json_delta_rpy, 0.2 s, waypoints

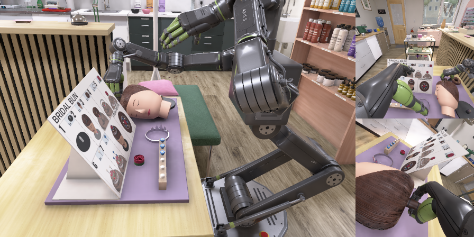R 606 -100 845, -6 1 -100, 19 98 0, 20, tips 15 29 124, 23 64 125, 8 63 125, -10 40 60, -21 40 55. L 358 149 1139, 30 -53 -80, -92 -37 -10, 96, tips 15 12 123, 21 -106 124, 4 -106 125, -13 -107 122, -28 -104 102. Base. Camera 416 930 1285, -7 -88 -47, -100 6 3

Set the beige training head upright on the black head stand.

{"right": {"position": {"x": -1.5, "y": 0.5, "z": 2.8}, "rotation": {"roll": 0.0, "pitch": -0.6, "yaw": 0.0}, "grip": 0.05, "thumb": {"thumb_x": 4.0, "thumb_y": 37.3, "thumb_z": -17.8}, "index": {"index_x": -2.5, "index_y": -18.3, "index_z": -6.8}, "middle": {"middle_x": -2.7, "middle_y": -18.5, "middle_z": -9.0}, "ring": {"ring_x": 0.0, "ring_y": 1.0, "ring_z": -3.0}, "little": {"little_x": 0.0, "little_y": 1.0, "little_z": -2.0}}, "left": {"position": {"x": -0.2, "y": 0.0, "z": 0.1}}, "base": {"forward": 0.0, "left": 0.3, "turn_left": 0.0}}
